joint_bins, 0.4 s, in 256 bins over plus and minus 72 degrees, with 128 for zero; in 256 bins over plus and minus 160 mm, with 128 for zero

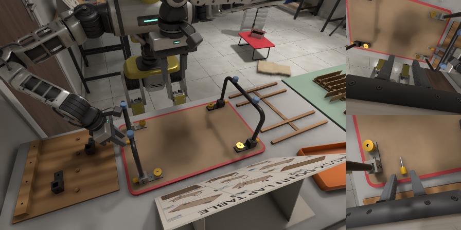R joints 64 67 -82 115 93 -63 -50, 367 -200 43, -2 42 -91, 100 5 0, 30. L joints 113 14 -89 95 -67 95 -94, 376 -4 284, 0 0 -100, 6 -100 0, 40. Torso joints 371. Base. Camera 813 -124 591, -67 17 -72, 27 96 -2

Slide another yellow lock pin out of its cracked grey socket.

137 117 128 108 136 120 120 69 128 128 128 128 128 128 128 93 128 128 128 128
